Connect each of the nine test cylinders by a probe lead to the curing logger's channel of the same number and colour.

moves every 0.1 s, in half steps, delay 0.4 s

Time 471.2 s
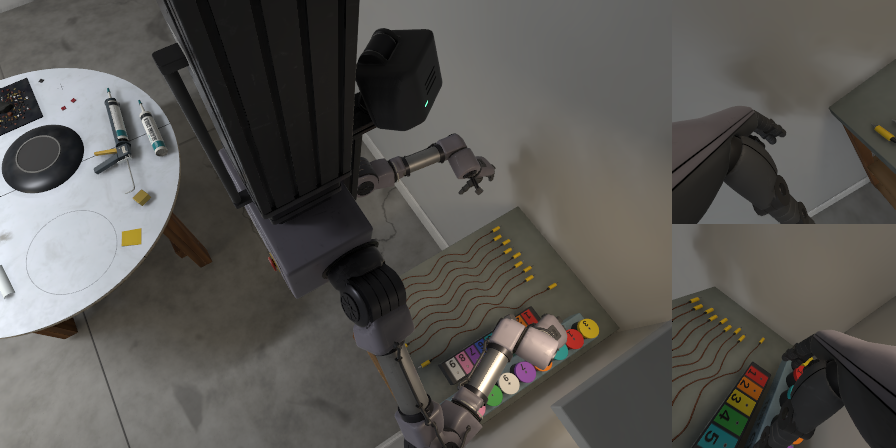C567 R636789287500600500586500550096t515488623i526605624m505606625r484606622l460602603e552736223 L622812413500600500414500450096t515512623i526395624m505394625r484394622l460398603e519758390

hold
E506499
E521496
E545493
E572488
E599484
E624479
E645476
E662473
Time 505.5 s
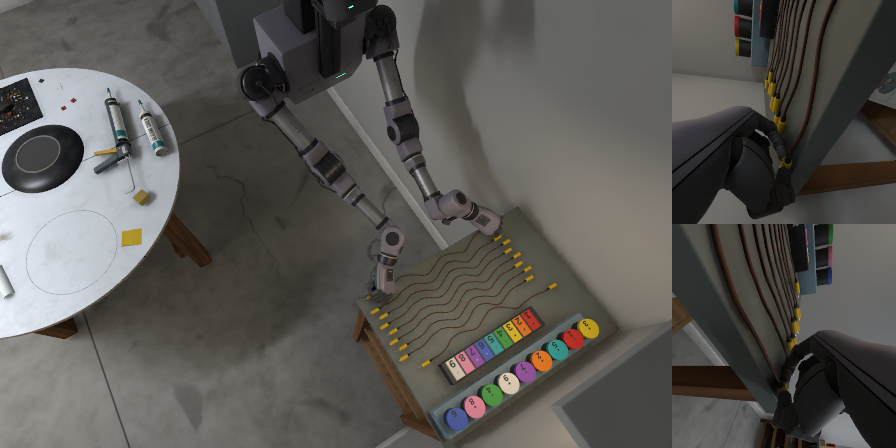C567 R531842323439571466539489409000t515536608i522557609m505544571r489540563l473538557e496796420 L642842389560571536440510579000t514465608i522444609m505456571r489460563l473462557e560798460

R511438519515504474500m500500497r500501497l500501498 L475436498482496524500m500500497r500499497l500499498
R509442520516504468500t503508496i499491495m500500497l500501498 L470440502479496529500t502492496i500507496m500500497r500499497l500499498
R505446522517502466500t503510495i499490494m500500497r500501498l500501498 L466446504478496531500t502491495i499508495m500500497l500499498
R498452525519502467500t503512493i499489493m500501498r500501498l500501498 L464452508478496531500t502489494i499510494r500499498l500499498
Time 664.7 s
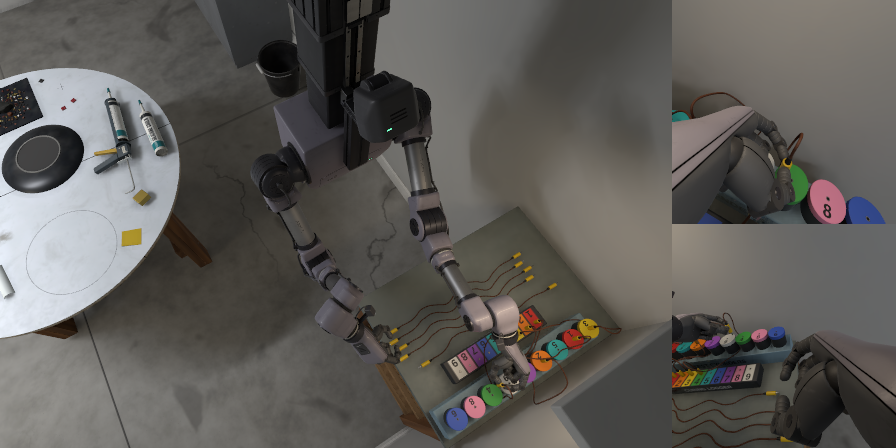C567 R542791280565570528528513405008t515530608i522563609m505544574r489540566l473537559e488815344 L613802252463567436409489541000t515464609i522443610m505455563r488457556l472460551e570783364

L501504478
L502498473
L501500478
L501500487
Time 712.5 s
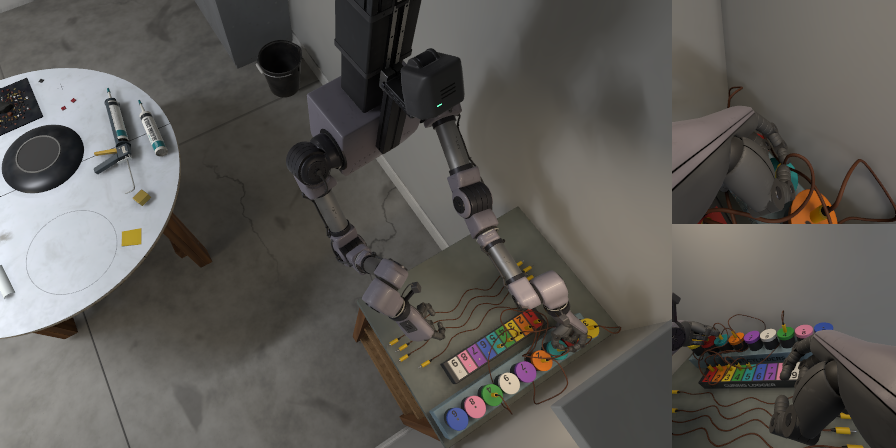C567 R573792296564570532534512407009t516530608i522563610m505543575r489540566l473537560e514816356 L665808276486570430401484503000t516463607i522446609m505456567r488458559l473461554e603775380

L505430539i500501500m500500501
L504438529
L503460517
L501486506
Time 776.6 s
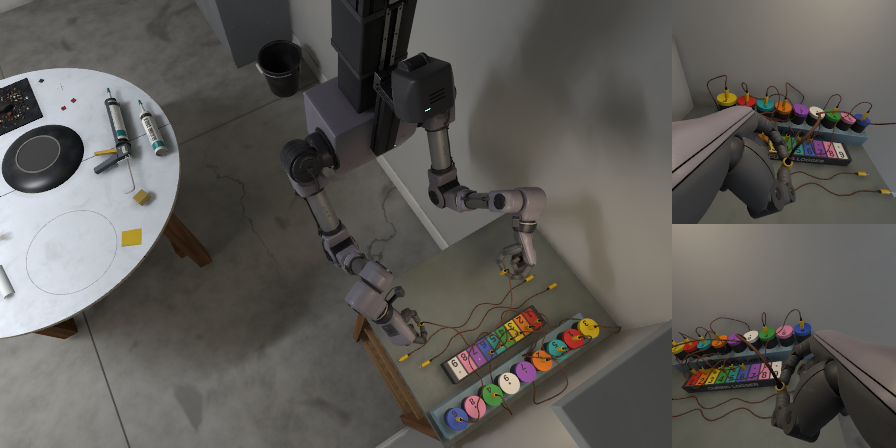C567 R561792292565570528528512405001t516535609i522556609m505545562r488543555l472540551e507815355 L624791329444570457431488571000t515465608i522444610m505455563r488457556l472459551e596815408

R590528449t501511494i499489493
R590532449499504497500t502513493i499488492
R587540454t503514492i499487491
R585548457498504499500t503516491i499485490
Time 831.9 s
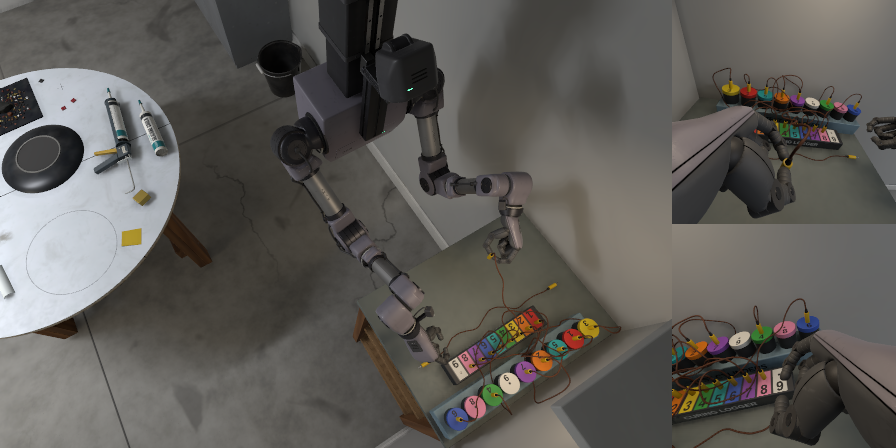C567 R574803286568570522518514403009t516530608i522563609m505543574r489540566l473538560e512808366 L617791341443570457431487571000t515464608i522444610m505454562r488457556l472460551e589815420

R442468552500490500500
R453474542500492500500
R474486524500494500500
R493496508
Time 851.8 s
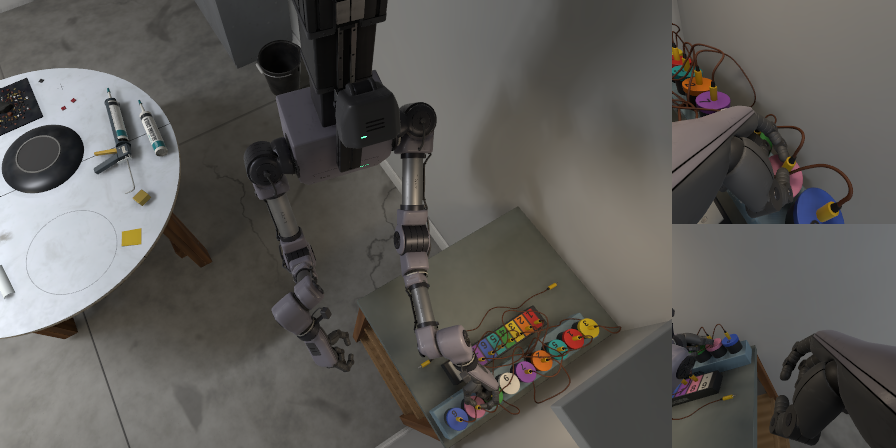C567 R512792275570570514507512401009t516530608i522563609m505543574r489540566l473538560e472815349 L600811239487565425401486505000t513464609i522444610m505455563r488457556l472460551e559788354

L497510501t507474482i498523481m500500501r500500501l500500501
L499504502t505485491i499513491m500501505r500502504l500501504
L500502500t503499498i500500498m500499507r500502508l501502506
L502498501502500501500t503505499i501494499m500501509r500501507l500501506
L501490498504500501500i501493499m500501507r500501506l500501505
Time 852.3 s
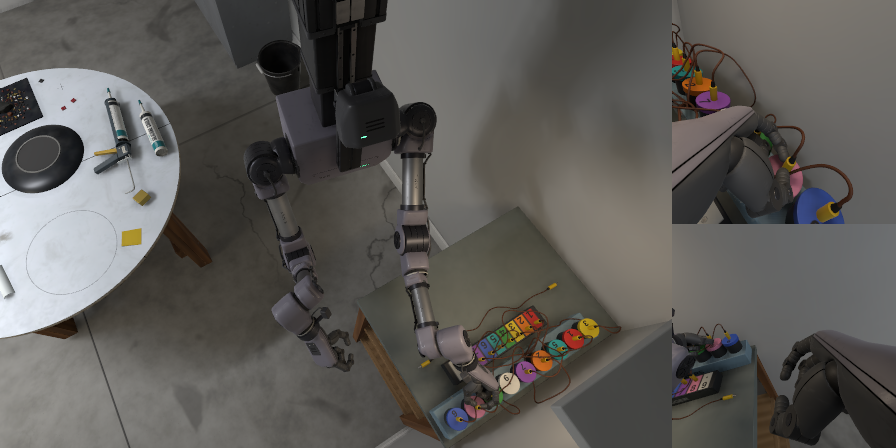C567 R512792276570570514507512401009t516530608i522563609m505543574r489540566l473538560e472815349 L600811239487565425401486505000t513464609i522444610m505455563r488457556l472460551e559788354

L499482496508500502500t502506500i501493501l500501503
L499478496508500502500t500502500m500500502r500501502
L501482496508500502500
L501490498i500501500
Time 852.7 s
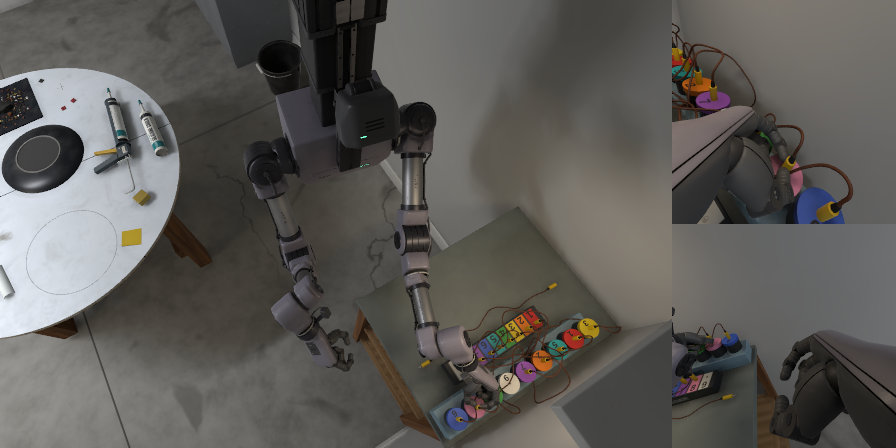C567 R512792276570570514507512401009t516530608i522563609m505543574r489540566l473538560e472815349 L600811239487566426401486505002t515466608i522442609m505456571r489459563l473462557e559787353

Li500502500
Lt500499500
L500500500
hold
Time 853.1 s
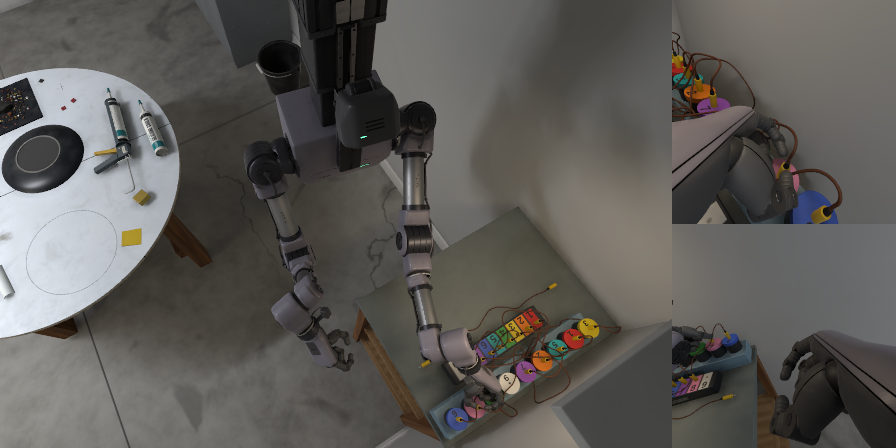C567 R512792276570570514507512401009t516530608i522563609m505543574r489540566l473538560e472815349 L600807238486570430401484504007t516469608i522437610m505457574r489460566l473463559e560782351

Li500502500
Lt500496500i500505500
hold
Lt500496500i500505500
Lt500497500i500505500
Lt500497500i500505500
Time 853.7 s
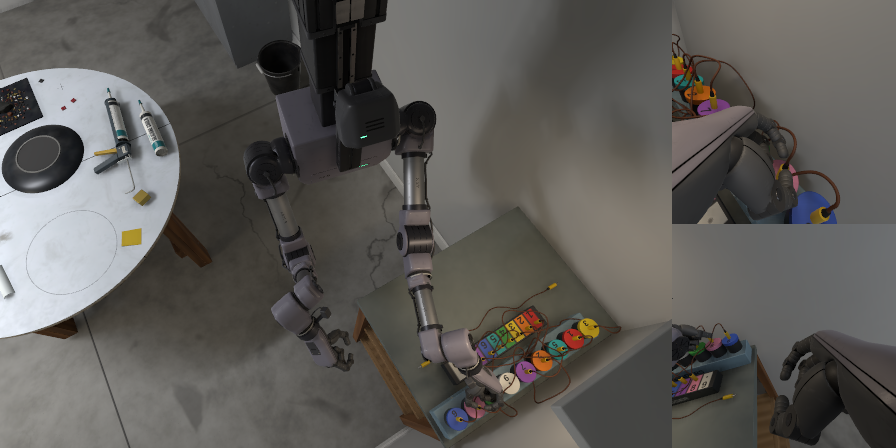C567 R512792276570570514507512401009t516530608i522563609m505543574r489540566l473538560e472815349 L600807238486570430401484504004t516468608i522440610m505457574r489460566l473463559e560782351

Lt500502500i500505500
Lt500498498i500504498
Lt501494497i500506496m500500498r500500499l500500499
Lm500500497r500500497l500500498
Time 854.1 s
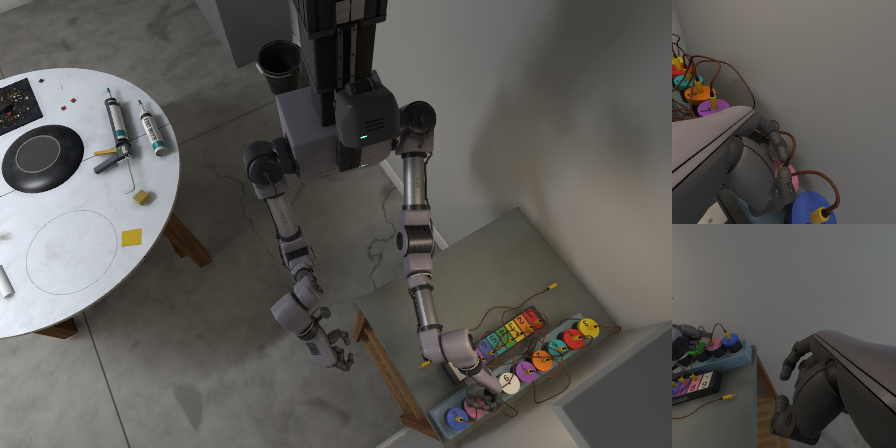C567 R512792276570570514507512401009t516530608i522563609m505543574r489540566l473538560e472815349 L600807238486570430401484504000t516464609i521446610m505457574r489460566l473463559e560782351

Lt501492497i500506496m500500497
L499508502t501492497i500507496m500500497r500500497l500500498
L499516502t501491496i499508495m500500497r500499498l500500498
L499524504m500500497r500499498
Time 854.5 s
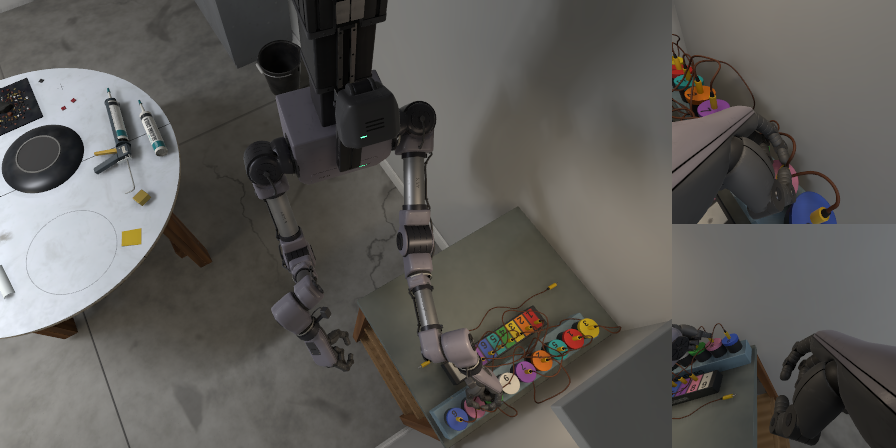C567 R512792276570570514507512401009t516530608i522563609m505543574r489540566l473538560e472815349 L600807238486570430401484504000t515465608i521447610m505456573r489460565l473463558e560782351

L498532508
L495540509t501491497i499509494m500500498r500499498l500499498
L492548510
L492550510t501489497i499510494
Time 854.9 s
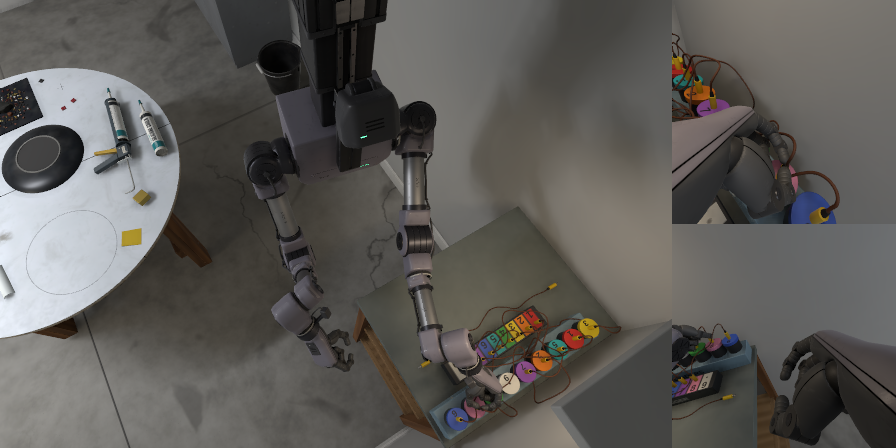C567 R512792275570570514507512401009t516530608i522563609m505543574r489540566l473538560e472815349 L600807238486569429401484504000t516464607i521447610m505456569r489459562l473463556e560783351

L492546510
L492546510t501488497i499511494m500499499r500500499l500499499
L491546508
L492540504t502487496i499512493m500500498r500500499
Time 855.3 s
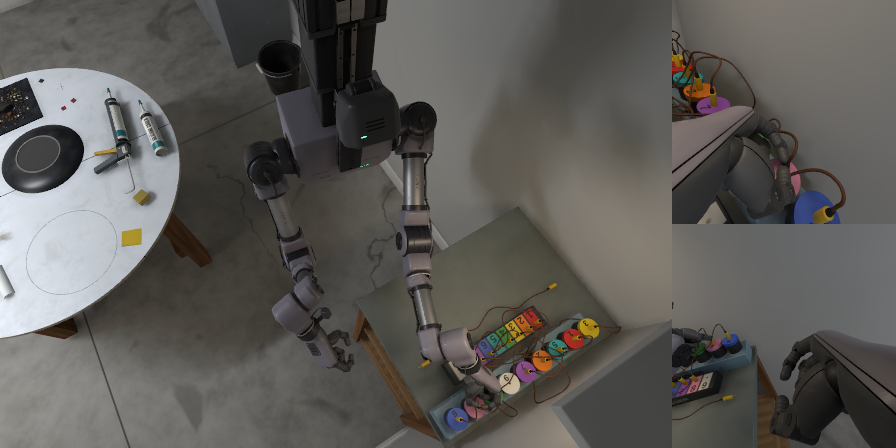C567 R512791275570570514507512401009t516530608i522563609m505543574r489540566l473538560e472815349 L600809239487568428401485504000t516464606i521447609m505456567r488458560l473462554e559785352

L493530502
L496518499t502485496i499513492m500500499r500500499l500500499
L497506497
L497504497t502484495i499515491m500499499r500499498
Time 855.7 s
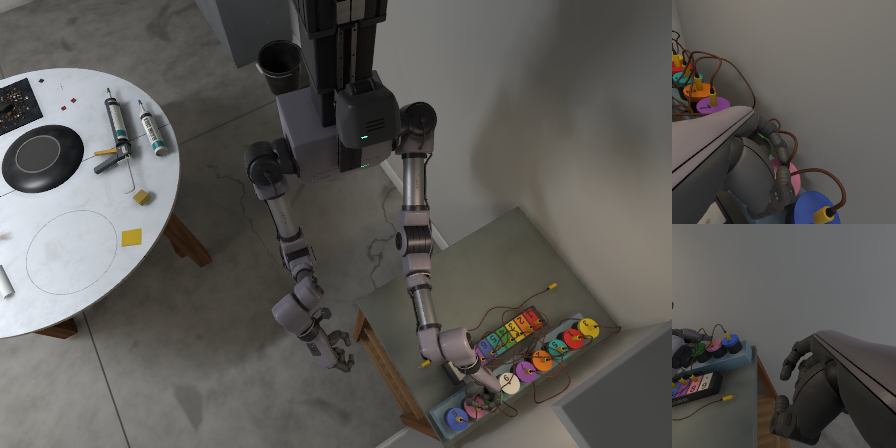C567 R512792275570570514507512401009t516530608i522563609m505543574r489540566l473538560e472816349 L600809239487569429401485504000t516465606i521447609m505456566r488458559l472461553e559785352

Lt502484493i499516489l500499499
hold
hold
L499502497t502485493i499514489
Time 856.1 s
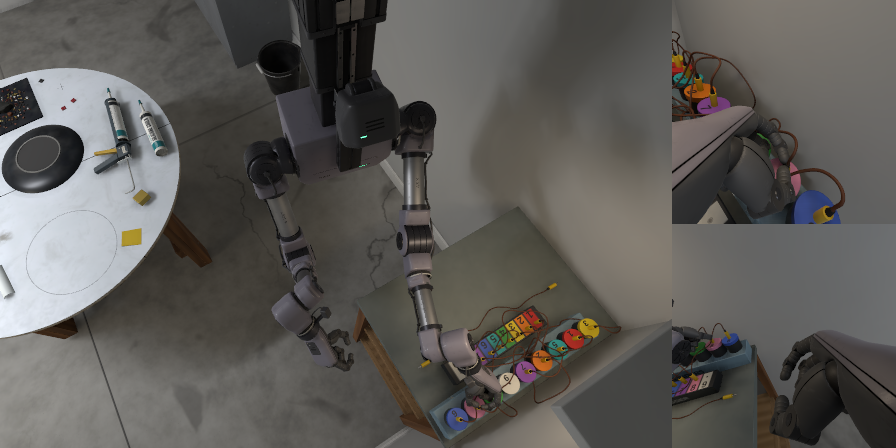C567 R512792276570570514507512401009t516530608i522563609m505543574r489540566l473538560e472816349 L600808239486570430401484504000t516463607i521447610m505456565r488458558l472461552e560783351

L498500499t501494497i500505494m500501504r500502504l500502503
L497498501t500503500i500494498m500502508r500501505l500501504
L499496504t500507501i501490499m500501508r500503507l501503506
L501488515t500509502i501489502m500500506r500501506l500501506
L505478529t500506501i500494501r500501505l500501504
L506460540m500500502
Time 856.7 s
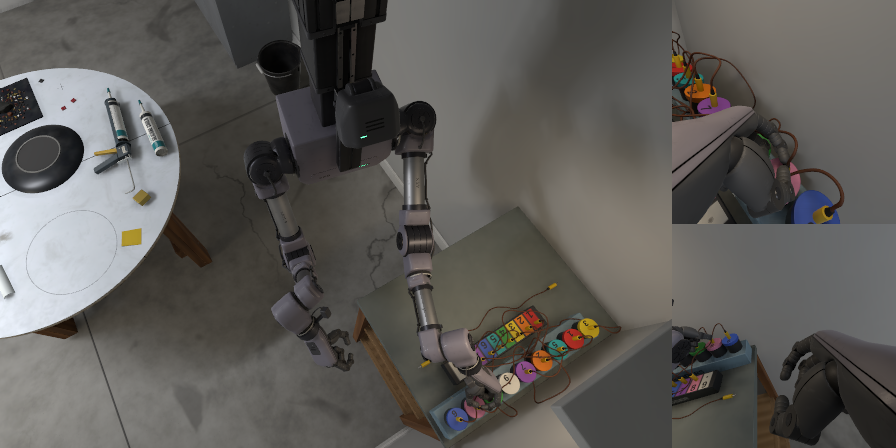C567 R512792276570570514507512401009t516530608i522563609m505543574r489540566l473538560e472815349 L600808239486570430401484504000t515463607i522446608m505456568r488459560l473461554e560783351

L507440544
L505430537
L503438528
L503460516
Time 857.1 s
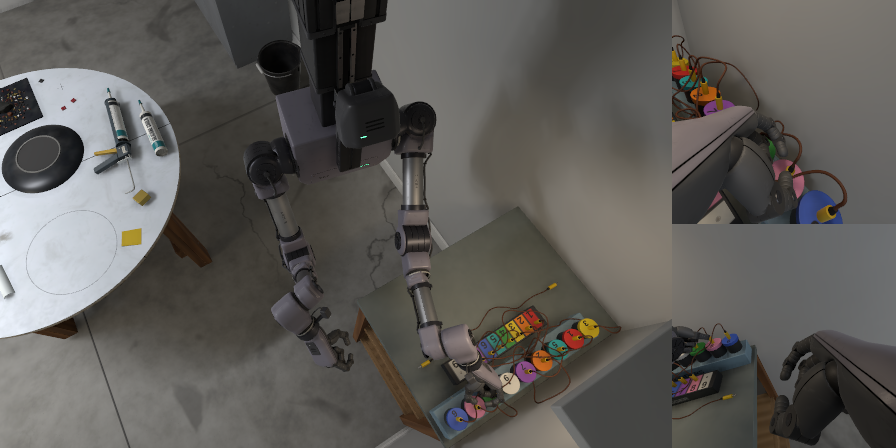C567 R512792276570570514507512401009t516530608i522563609m505543574r489540566l473538560e472815349 L600805243486570430401484504009t515471609i522436609m505456574r489460566l473462559e558788354

L502484507
hold
hold
B499501501
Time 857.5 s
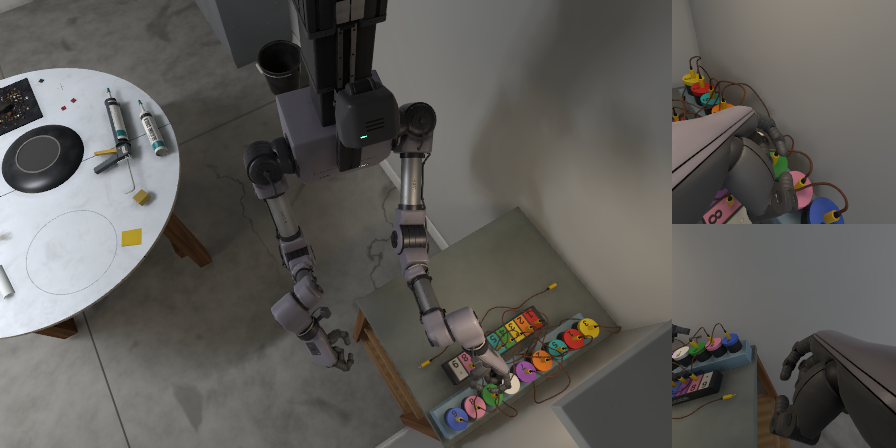C567 R512792276570570514507512401009t516530608i522563609m505543574r489540566l473538560e472815349 L601791251486570430401484504009t515471608i522437609m505457574r489460566l473462560e557789355

B495506510
B487516527
B478526545
B471534558
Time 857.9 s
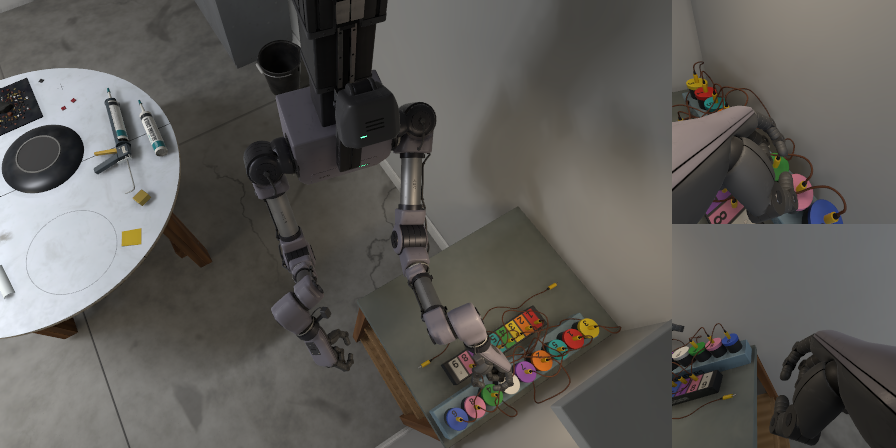C567 R512792276570570514508512401009t516530608i522563609m505543574r489540566l473538560e473815349 L602791251486570430401484503009t515471608i522437609m505457574r489460566l473462560e557789355

B468537564
B469536562
B474530552
B483520536
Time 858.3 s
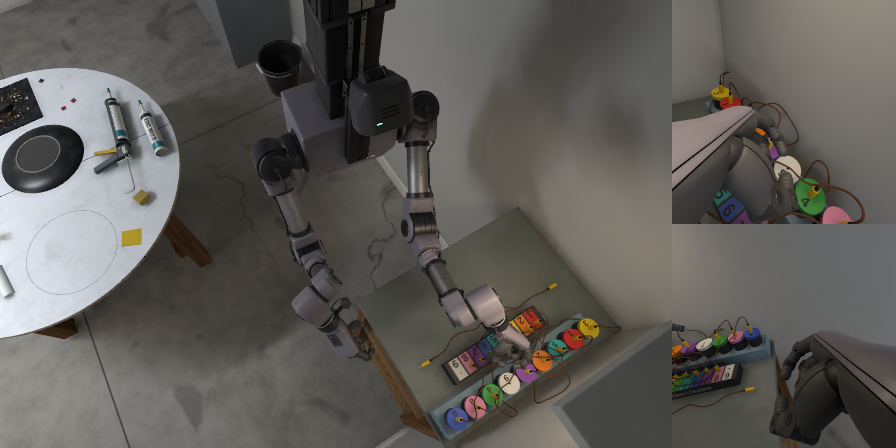C567 R535792288568570522519512403009t516530608i522563609m505543574r489540566l473538560e487815357 L627791274494570429402484492009t515471608i522437609m505457574r489460566l473462560e571789372

B492510518
hold
hold
hold
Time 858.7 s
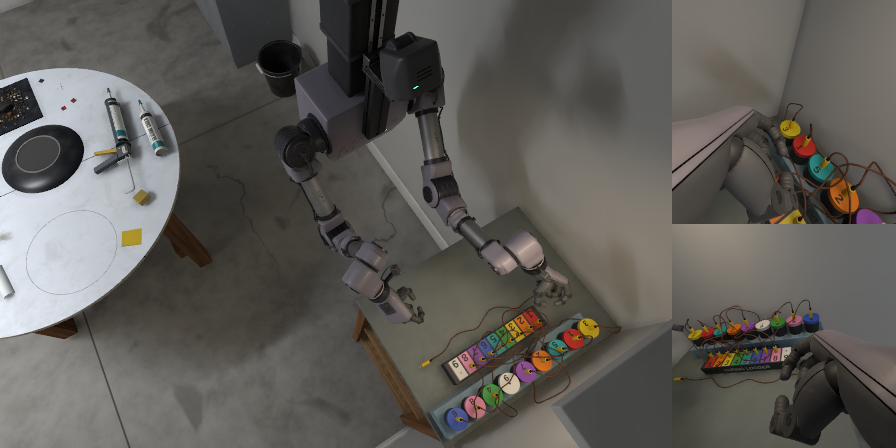C567 R564792311563570532533512407009t516530608i522563609m505543574r489540566l473538560e506815370 L657791310505570429404484477009t515471608i522437609m505457574r489460566l473462560e586789398

hold
hold
hold
R502508489496500509500t500498500i500501500 L505510503509508494500i500499500
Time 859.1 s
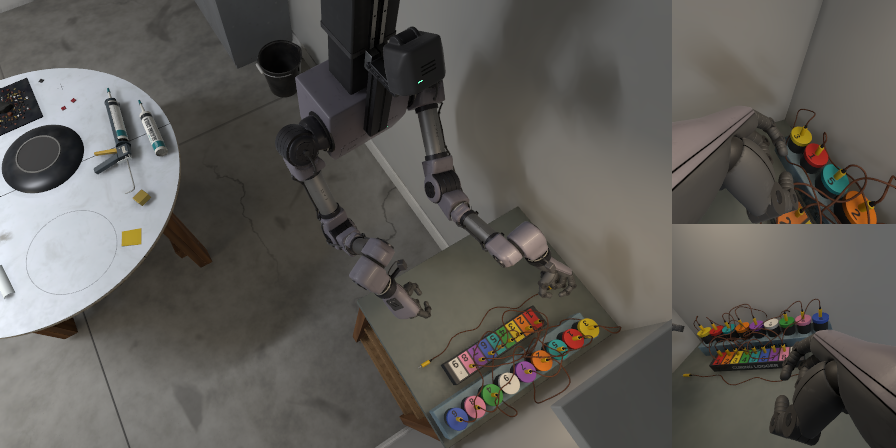C567 R564792311563570532534512407009t516530608i522563609m505543574r489540566l473538560e506815370 L657791311505570429404484477009t515471608i522437609m505457574r489460566l473462560e586789399

R505518482490498518500t500495500i501505500 L510522507521514487500t500504500i500496500
R508524477487498523500t500491501i501508500 L513530509526518484500t500508500i501492500
R508526474488500525500t500489501i501511500 L513530509526520484500t500510501i501490501
R508528474487500527500t500489502i501511502 L514532512527522485500t500511501i501489501
